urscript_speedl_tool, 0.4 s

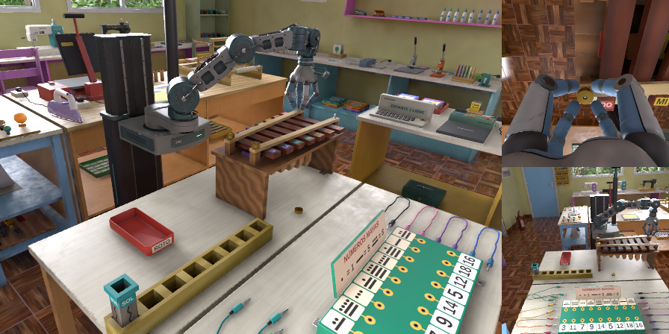R 225 384 1411, 0 100 -1, -99 0 -11, 35, tips 0 -27 158, 27 0 157, 0 27 158, -27 0 157. Base. Camera 642, 2 44 90, 100 -5 0

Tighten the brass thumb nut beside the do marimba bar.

speedl(in_tool([0.000, 0.000, 0.000, 0.00, 0.00, 0.03]), a=5)
rq_move(214)
set_thumb([0.000, 0.012, 0.000])
set_index([-0.013, 0.000, 0.001])
set_middle([0.000, -0.012, 0.000])
set_ring([0.012, 0.000, 0.003])
set_base([0.000, 0.000, 0.000])
